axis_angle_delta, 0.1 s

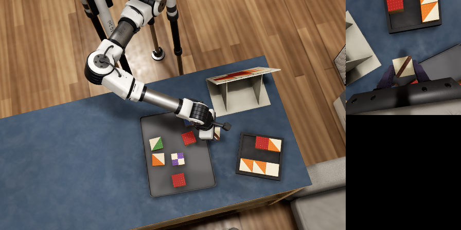R 735 -70 81, 17 22 -96, 75 -66 -2, 49. Base. Camera 1032 -360 1433, -32 14 -94, 58 81 -7

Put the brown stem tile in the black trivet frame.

position: 4.1 3.8 -0.5; rotation: -0.21 -0.24 -0.95 1.6; gripper: 3.8
